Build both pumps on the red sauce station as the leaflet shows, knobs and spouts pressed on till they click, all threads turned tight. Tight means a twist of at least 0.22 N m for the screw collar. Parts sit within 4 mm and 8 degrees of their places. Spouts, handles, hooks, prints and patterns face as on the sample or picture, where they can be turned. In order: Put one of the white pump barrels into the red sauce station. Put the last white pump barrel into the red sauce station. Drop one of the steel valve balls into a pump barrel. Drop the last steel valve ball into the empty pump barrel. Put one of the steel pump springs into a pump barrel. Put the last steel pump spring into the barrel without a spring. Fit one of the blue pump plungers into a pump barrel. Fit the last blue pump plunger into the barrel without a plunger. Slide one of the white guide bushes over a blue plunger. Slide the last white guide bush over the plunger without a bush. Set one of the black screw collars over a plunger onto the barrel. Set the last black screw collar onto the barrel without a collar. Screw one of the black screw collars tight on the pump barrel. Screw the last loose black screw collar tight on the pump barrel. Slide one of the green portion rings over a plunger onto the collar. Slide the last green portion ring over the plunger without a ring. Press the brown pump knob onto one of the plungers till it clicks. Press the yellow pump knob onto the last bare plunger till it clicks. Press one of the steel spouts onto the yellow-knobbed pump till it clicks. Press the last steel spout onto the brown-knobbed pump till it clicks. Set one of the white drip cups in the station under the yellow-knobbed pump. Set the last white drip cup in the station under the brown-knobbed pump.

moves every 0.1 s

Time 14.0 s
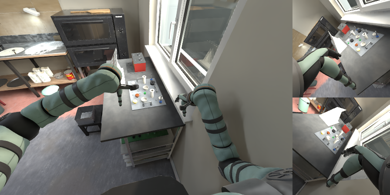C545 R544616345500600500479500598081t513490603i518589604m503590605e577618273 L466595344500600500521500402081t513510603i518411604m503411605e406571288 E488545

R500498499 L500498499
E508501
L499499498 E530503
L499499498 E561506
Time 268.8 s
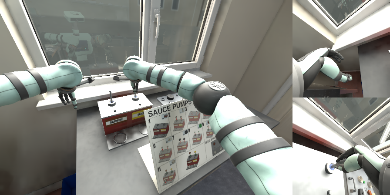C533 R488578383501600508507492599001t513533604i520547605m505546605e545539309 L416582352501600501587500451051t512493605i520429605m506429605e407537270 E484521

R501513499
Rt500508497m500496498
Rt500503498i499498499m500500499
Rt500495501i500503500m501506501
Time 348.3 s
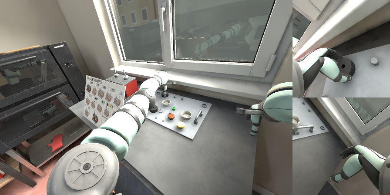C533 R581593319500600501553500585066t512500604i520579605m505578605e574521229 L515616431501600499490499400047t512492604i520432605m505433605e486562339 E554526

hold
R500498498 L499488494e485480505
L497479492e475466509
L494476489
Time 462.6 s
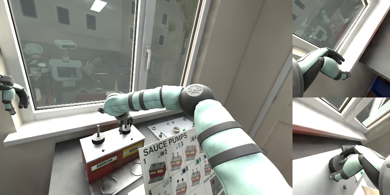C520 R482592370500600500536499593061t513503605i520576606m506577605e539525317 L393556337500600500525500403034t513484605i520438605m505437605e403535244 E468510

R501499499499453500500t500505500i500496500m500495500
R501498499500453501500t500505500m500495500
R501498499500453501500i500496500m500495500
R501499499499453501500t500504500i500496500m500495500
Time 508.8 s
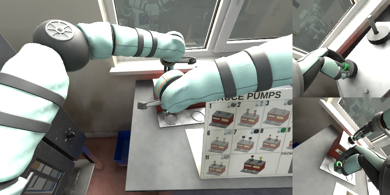C543 R512583317500600500513500599014t512525604i520550605m505552606e573507271 L520576365500600501500501400030t513482605i520439606m505439605e457517302 E513531

hold
hold
L500487499
R502498500 L500475499
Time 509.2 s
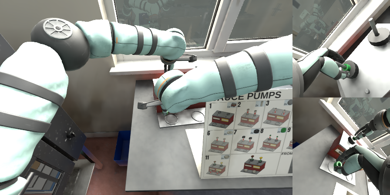C543 R512583317500600500513500599014t513525604i520550605m505552606e573507271 L521573365500600501500501400030t513482605i520439606m505439605e457516302 E513531

R510494505500498500500 L499467498
R520489512500495500500 L498465498t500502500i500498500m500497500
R531483520500492500500 L495475497500499500500t500508500i500492500m500492500
R538480526500490500500 L488490495500497500500t500511500i500490500m500489500
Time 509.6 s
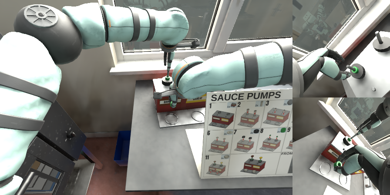C543 R522578324500600500504500600014t513525604i520550605m505552606e582509268 L519562364500600501501501400038t513486605i520435606m505435605e456511300 E513531

R539479531501490500500 L477505493500494500500m500492500
R536478534501490499500 L469517492500492500500e480494500
R533478536501489499500 L465525491499492500500i500498500
R531478537500489499500 L465527491499493500500
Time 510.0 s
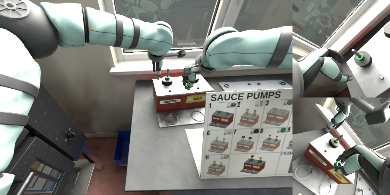C543 R536570338500600500490500600014t513525604i520550605m505552606e593514265 L507569362500600501511501401051t513493605i520429606m505429605e446508300 E513531

R529479539500489499500 L472522492499495500500
R527479541501489499500 L480515494499496500500
R524478543502490499500 L490508497
R521479542501490499500 L497502498
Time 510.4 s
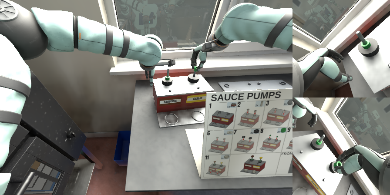C543 R550559359501600500473500596014t513525604i520550605m505552606e591521269 L498577359501600500517500401052t513493605i520429606m505429605e440508300 E513531

R515484535501492500500
R509489525501494500500
R503493512
R499497501501499499500
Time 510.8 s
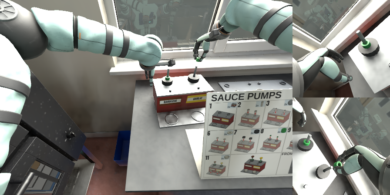C543 R554556369500600500466500594014t513525604i520550605m505552606e580526276 L498577359501600500517500401052t513493605i520429606m505429605e440508300 E513531

hold
hold
hold
hold
hold
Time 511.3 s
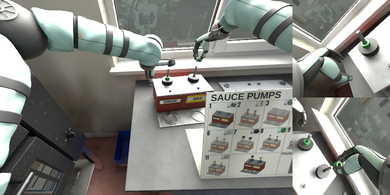C543 R554556369501600501465500594014t513525604i520550605m505552606e580526277 L498577359501600500517500401052t513493605i520429606m505429605e440508300 E513531

L499499500
hold
R500498498
hold
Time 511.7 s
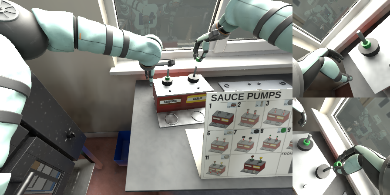C543 R554556369500600501465500594014t513525604i520550605m505552606e580526277 L498577360501600500517500401052t513493605i520429606m505429605e440509300 E513531

hold
R498506498501500498500
R497513497501500497500
R498514497501500498500
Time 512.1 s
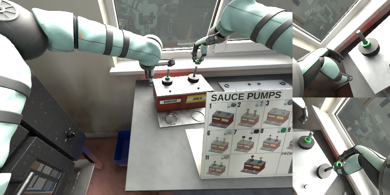C543 R553560368503600501465500594014t513525604i520550605m505552606e581526277 L498577360501600500517500401052t513493605i520429606m505429605e440509300 E513531

R499512498
R500513498e500505501
R500516498
R500520498
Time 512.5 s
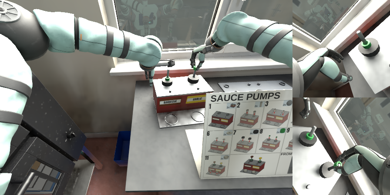C543 R553568369504600502465499594014t513525604i520550605m505552606e583529276 L498577360501600500517500401052t513493605i520429606m505429605e440509300 E513531

R500525497
R501522498
R500516498t501510497i499496499m500493497
R499508498t500503499i500499500m500497499
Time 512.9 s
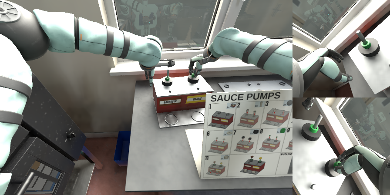C543 R553577368504600502465500594014t513525604i520550605m505552606e585533276 L498577360501600500517500401052t513493605i520429606m505429605e440509300 E513531

Rt500499500i500501500m500501500
Rt500499500i500501500m500502500
R500498498t500499500i500502500m500502500
Rt500498500i500503500m500502500
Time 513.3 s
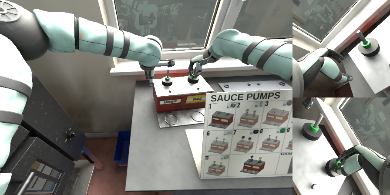C543 R554577369503600502465499594018t513523605i520552606m505554606e585534277 L498577360501600500517500401052t513493605i520429606m505429605e440509300 E513531

Rt500495500i500507500m500506500
Rt500494500i500508500m500507500
Rt500496500m500505499 L500498498
hold
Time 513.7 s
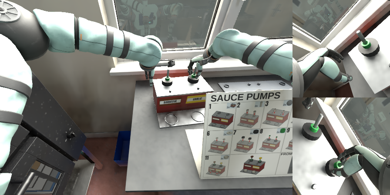C543 R554577369503600502465499594030t513518605i520560606m505561605e585534276 L498577360501600500517500401052t513493605i520429606m505429605e440509300 E513531

hold
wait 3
R499487498
R499474498
R499462498
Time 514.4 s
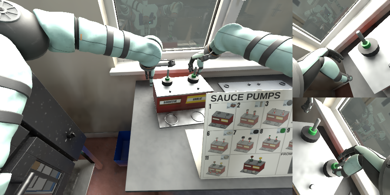C543 R553573368503600502465499594031t513518605i520560606m505561605e585531276 L498577360501600500517500401052t513493605i520429606m505429605e440509300 E513531

R499456498t500498500i500502500m500502500
R496461497500501500500t500493500i500508500m500508500
R493470497500503500500t500489500i500511500m500511500
R489473497500507501500t500491500
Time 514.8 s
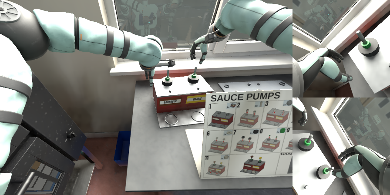C543 R552556368503600502467499595043t513512605i520567606m505567605e580525277 L498577360501600500517500401052t513493605i520429606m505429605e440509300 E513531

R485474496500512501500e482482501
R479472494500515501500m500501500
R475471493500515502500
R476476494499513502500
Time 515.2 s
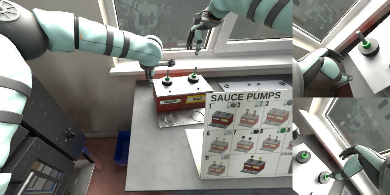C543 R543544367501600501487499599052t512507605i520571606m505572605e572516275 L498577360501600500517500401052t513493605i520429606m505429605e440509300 E513531

R482482495499509501500
R490490496500505501500
hold
R501499498
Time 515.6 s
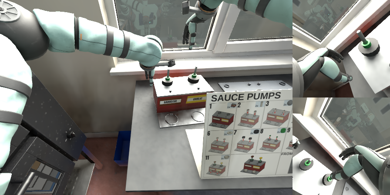C543 R538539366499600500496500600052t513507605i520571606m505571605e567513276 L499577360501600500517500401052t513493605i520429606m505429605e440509300 E513531

hold
hold
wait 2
L500498498
R501499497
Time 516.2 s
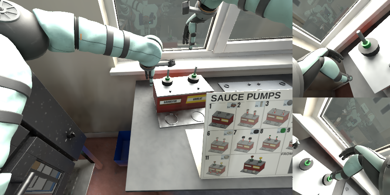C543 R538539366499600500496500600052t513507605i520571606m505571605e567513276 L499577359501600500517500401052t513493605i520429606m505429605e440509300 E513531

hold
hold
hold
B498500500
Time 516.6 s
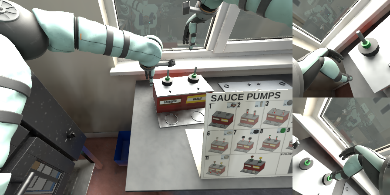C543 R538539366499600500496500600052t513507605i520571606m505571605e567513275 L498577359501600500517500401052t513493605i520429606m505429605e440509300 E513531

B491499500
B481498499
B470498498
B461497498
